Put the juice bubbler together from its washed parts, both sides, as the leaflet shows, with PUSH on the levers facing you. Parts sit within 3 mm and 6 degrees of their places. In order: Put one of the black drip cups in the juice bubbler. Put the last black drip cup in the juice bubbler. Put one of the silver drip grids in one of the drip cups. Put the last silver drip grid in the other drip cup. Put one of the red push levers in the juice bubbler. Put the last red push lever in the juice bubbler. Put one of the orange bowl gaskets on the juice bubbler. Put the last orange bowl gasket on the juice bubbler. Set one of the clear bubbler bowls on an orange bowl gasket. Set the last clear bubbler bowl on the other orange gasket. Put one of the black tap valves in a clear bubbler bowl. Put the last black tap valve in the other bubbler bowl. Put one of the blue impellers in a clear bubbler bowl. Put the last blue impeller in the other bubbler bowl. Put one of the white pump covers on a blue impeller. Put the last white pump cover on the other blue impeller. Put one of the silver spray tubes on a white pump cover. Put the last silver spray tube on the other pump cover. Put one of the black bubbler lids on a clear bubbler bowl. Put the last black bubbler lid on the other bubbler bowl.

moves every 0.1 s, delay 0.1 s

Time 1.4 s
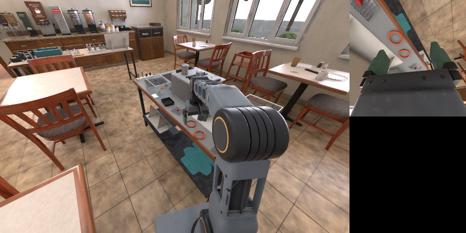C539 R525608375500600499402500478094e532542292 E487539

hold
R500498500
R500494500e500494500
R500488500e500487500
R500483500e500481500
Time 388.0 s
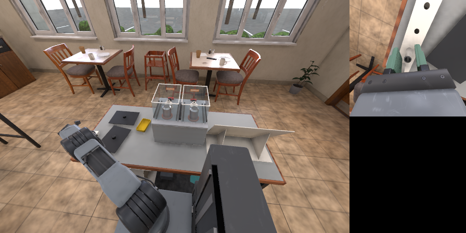C542 R343682384482592535589500546032e414598322 E417543

R500499500500500501468
hold
hold
hold
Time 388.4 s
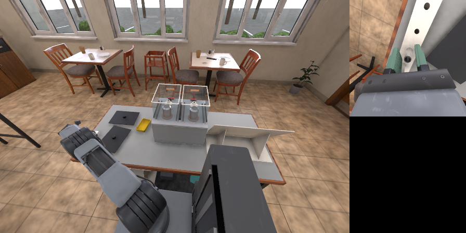C542 R343682384481592535589500546029e414598322 E417543

hold
hold
hold
hold
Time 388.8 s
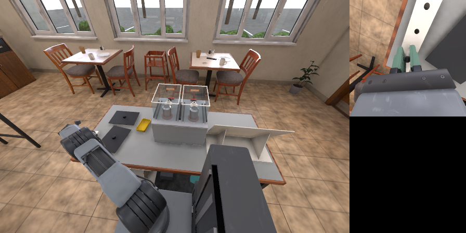C542 R343682384481592535589500546013e414598322 E417543

R500499500
R500490500
R500480500
R500478500
R500483500
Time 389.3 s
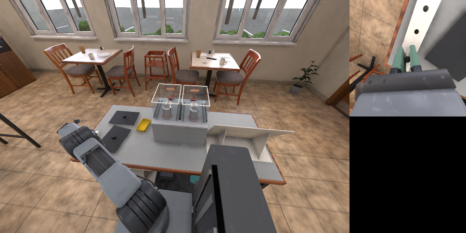C542 R343675384481592536589500546013e415593321 E417543

R500491500
R500496500
hold
hold
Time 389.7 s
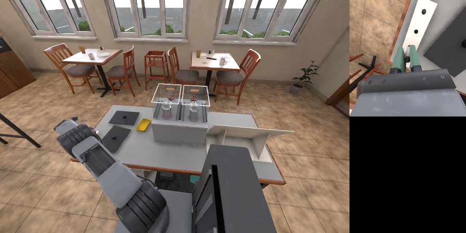C542 R343673384481592535589500546013e415592321 E417543

R505486501500501499500
R513471504500503499500
R527461508499506500500
R540460513498508500500
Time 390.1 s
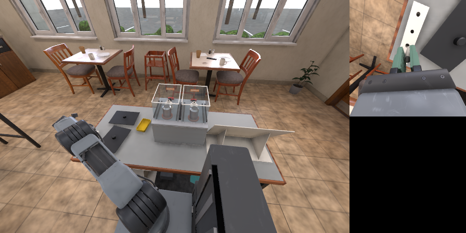C542 R349663386483592536591500542013e419583321 E417543

R548460515498509499500
R552463516498510499500
R552465516499511499500
R552465516499510499500
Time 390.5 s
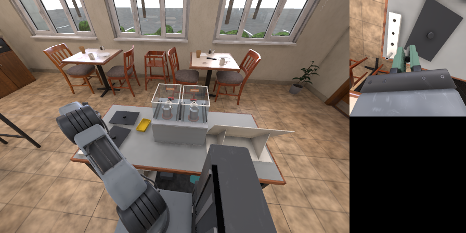C542 R370646393489593536596501529013e432567320 E417543

R553464515499510499500
R553465514499510499500
R553465514499511499500
R553464514500511500500
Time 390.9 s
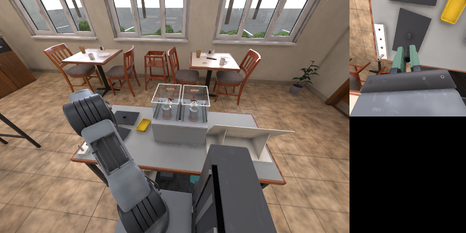C542 R393631399495593536599500514013e444556317 E417543

R553464513500510500500
R553465513500510499500
R554466513501510499500
R554466512501510500500
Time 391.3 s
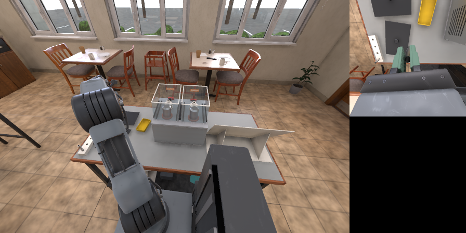C542 R416616405500593537600500499013e455549313 E417543

R555466511501511500500
R555467511501511499500
R556469512501511499500
R557470511501511499500
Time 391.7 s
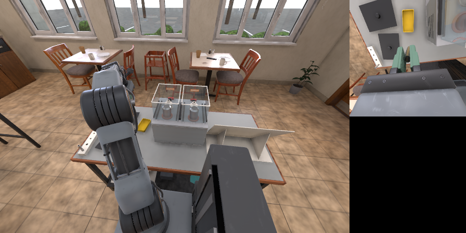C542 R440602410506592538599500483013e464546311 E417543

R558472511502511499500
R558475511502511499500
R560478510502511499500
R561481510501511499500
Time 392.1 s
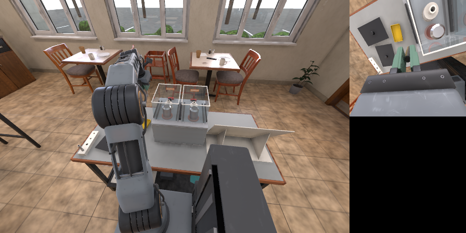C542 R465591414513591539594500467013e470545311 E417543

R563485510502511499500
R563490510502511499500
R564496509501511499500
R564501509501512499500
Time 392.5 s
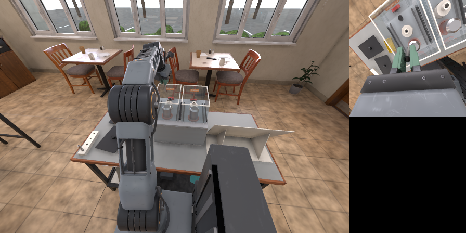C542 R496586419521591537587500450013e478547315 E417543

R564509509501512499500
R562515510501512499500
R557525511500512500500
R551534512499512501500
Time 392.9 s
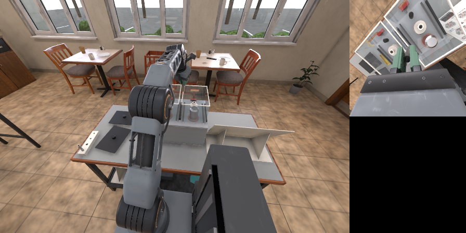C542 R519593422526590534578501437013e487554323 E417543

R541541512499510501500
R529543510499508501500
R515536506499505501500
R506526503499502500500
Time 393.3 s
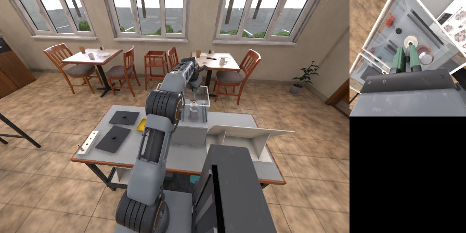C542 R533611426528592528569501428013e493562331 E417543

R500514500
hold
R499500500
hold
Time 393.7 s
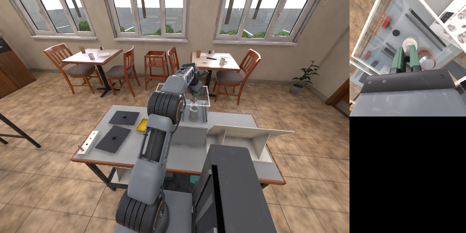C542 R533613426529592528569500428013e493563332 E417543

hold
R500500500
R500502500500501500500
R500509500
R499515500
R499516500
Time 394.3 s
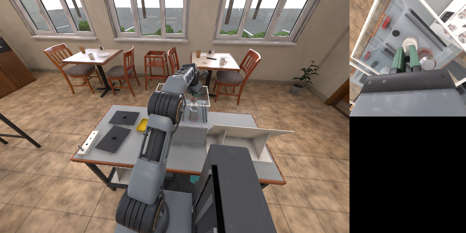C542 R533616426529592528569500427013e493563332 E417543

R500513500
R500508499
hold
hold
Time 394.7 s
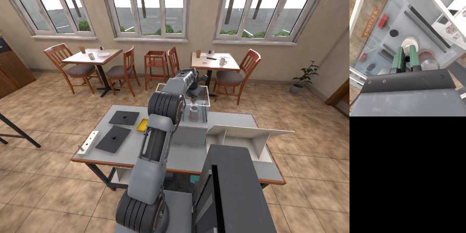C542 R533620426529592528568500427013e493564332 E417543

R500500500
R500500500500500500510
hold
hold
hold
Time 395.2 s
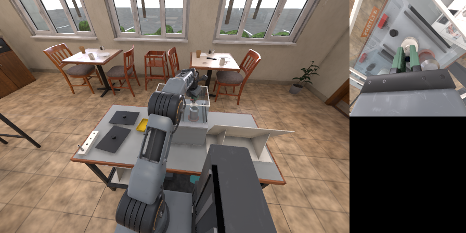C542 R533620426529592528568500427023e493564332 E417543

hold
hold
R500498500
R501485500
R500472500
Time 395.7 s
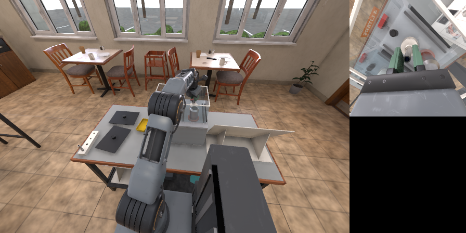C542 R533618426529592528569500427023e493563332 E417543

R496467499500499500500
R487468497500498501509
R468472493500496501500
R451478488499494501500
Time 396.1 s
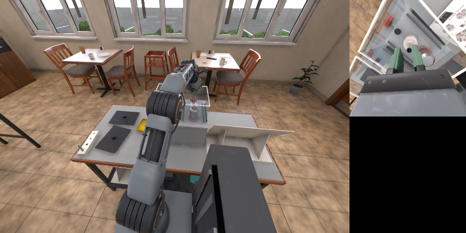C542 R527605425527592529571501429028e490559328 E417543

R440484486499493501500
R437490487499492501500
R435494487498492501500
R434497488498492501500
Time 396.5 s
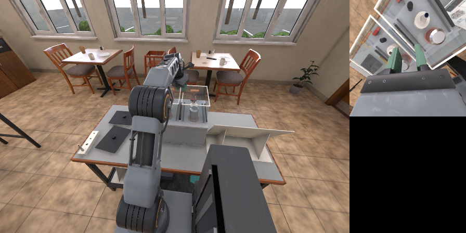C542 R504600420524592530578501437032e480550320 E417543

R435501488498492501500
R435504488498492501500
R436506487498492501500
R435509487499492501500
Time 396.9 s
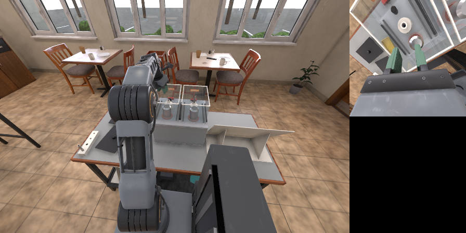C542 R476600414520593530585500447032e471547314 E417543

R436512486499492501500
R438515485499492501500
R438519485499491501500
R439521484499491501500
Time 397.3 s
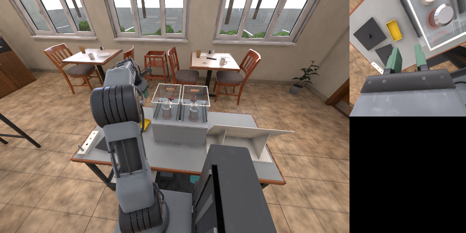C542 R445607407515594531591500459032e464546312 E417543

R441524484499491501500
R442527484499491501500
R443529484500492500500
R444531484500492500500
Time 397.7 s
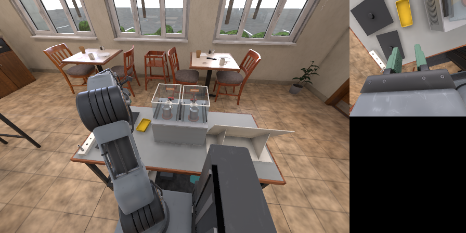C542 R423616401511594532595500469032e455549312 E417543

R445532484500491501500
R445532483500491501500
R446532482501492500500
R446533482501492500500
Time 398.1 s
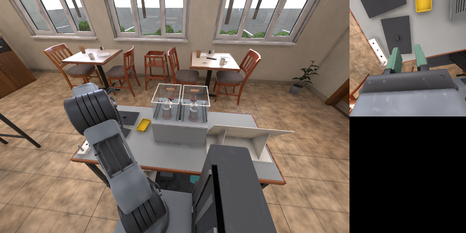C542 R399630394507594533598499482032e443555315 E417543

R446533482501491500500
R446532482501491500500
R446532480501491501500
R446533480502491501500
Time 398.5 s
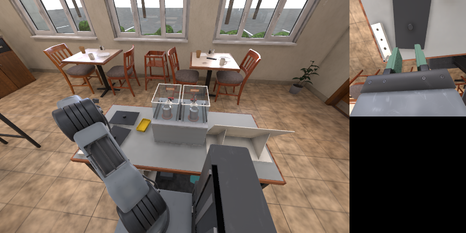C542 R376644386503593536600499494032e430565316 E417543

R447532480503491501500
R448532480502492500500
R453533481502493500500
R460534484502493501500
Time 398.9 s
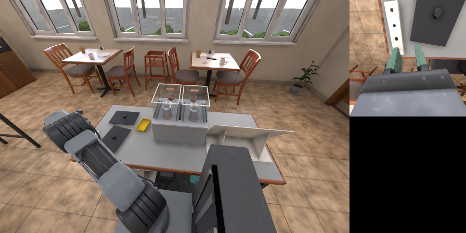C542 R351660376498592539600499508032e417579314 E417543

R474530490502495501500
R487524496
R495514500500499501500
hold
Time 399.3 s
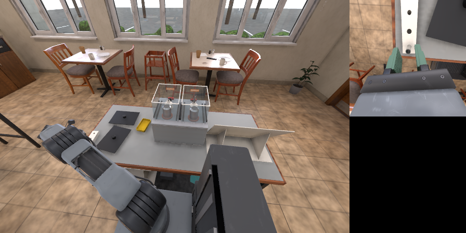C542 R343671373496592540599499512032e412589314 E417543

hold
hold
R501507499
R501513497
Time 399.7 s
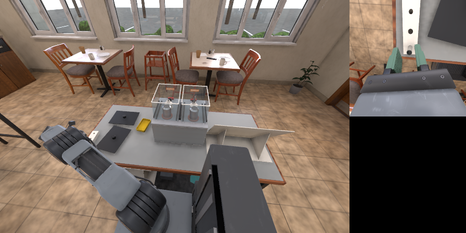C542 R343671373495592540599500513032e412589314 E417543

R501519498
R500521500
R500519500
R500515500
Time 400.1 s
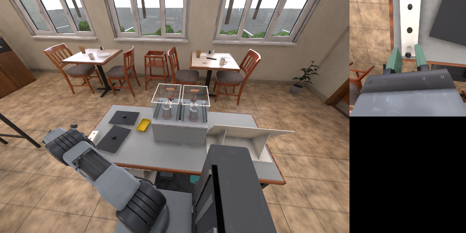C542 R343679372495592540599499513032e410594315 E417543

R500508500
hold
hold
R500499500500500500468
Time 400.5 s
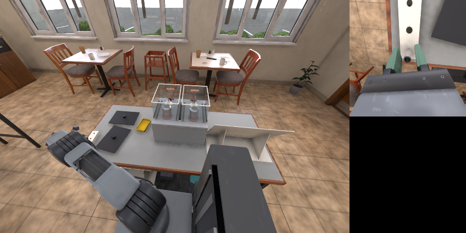C542 R343682372495592540599500513032e410595315 E417543

hold
hold
hold
hold
hold
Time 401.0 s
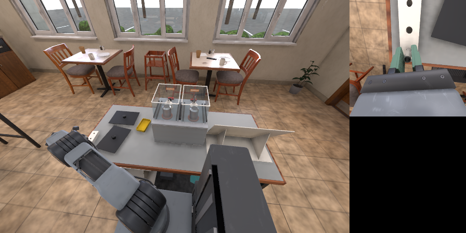C542 R343682372495592540599500513013e410595315 E417543

R500498500
R500490500
R500481500
R500479500
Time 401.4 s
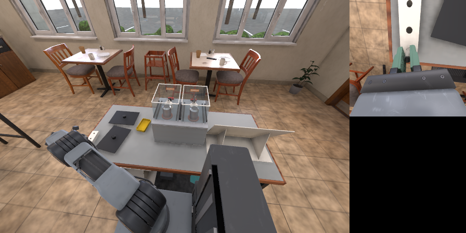C542 R343679372495592540599500513013e411592314 E417543

R500482500
R500490499
hold
hold
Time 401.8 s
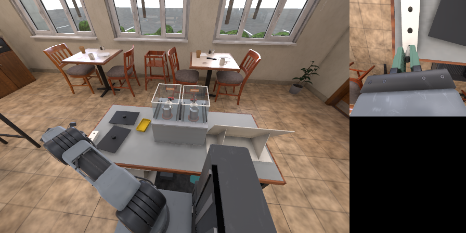C542 R343673372495592540599500513013e411589314 E417543

hold
R506485503
R514470507499502500500
R529461514499504500500
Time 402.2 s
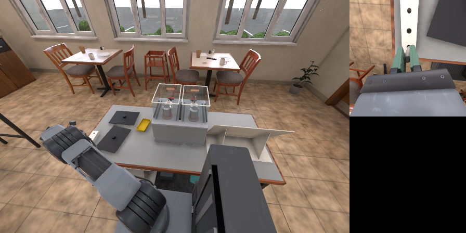C542 R346666373495592540599500512013e414584314 E417543

R542462520499505499500
R548462522498506499500
R550463522498506500500
R551465522499506500500
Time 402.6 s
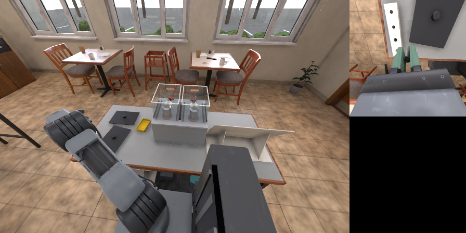C542 R365650382498593538600500504013e426568315 E417543

R551464523499507499500
R551464522499507499500
R551463521500506499500
R552464521500506500500
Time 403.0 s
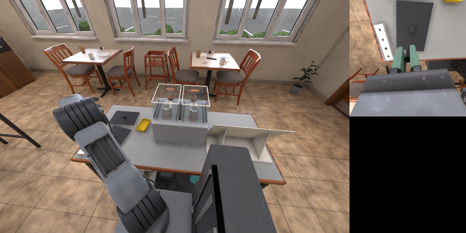C542 R387635392502593537600500494013e440557315 E417543

R552465521500506500500
R553466521500506500500
R553466519501507499500
R553465519501507499500
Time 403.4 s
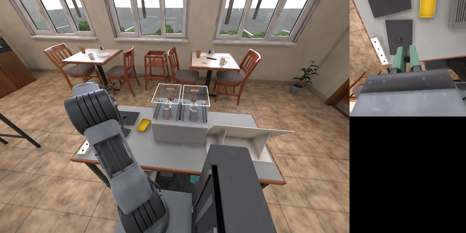C542 R410620400505593537599500485013e451550313 E417543

R553466519501506499500
R553466519502506499500
R553466518502506499500
R554466517502506499500
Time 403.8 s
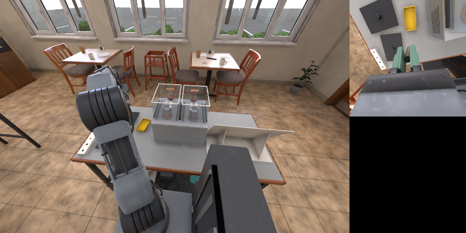C542 R433605408509592538597500476013e460547312 E417543

R555468517502506499500
R556470518502506499500
R556473519502506499500
R559481520502506500500
